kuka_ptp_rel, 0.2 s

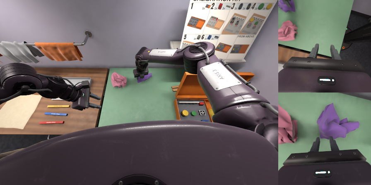R joints 82 8 -116 57 -54 0 132, 607 -62 61, 19 4 -98, 18 -98 0, 33. L joints 102 85 -108 137 -63 10 57, 331 198 237, 3 -43 -90, -100 -7 0, 40. Torso joints 800. Base. Head -6 62. Camera 120 -5 712, 47 -5 -88, -10 -99 0

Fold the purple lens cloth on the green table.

R: PTP_REL {A1 -2.65, A2 -1.97, A3 -1.00, A4 -5.22, A5 2.18, A6 0.93, A7 -2.82}
L: PTP_REL {A1 0.01, A2 -0.03, A3 0.01, A4 0.02, A5 0.00, A6 -0.01, A7 0.05}
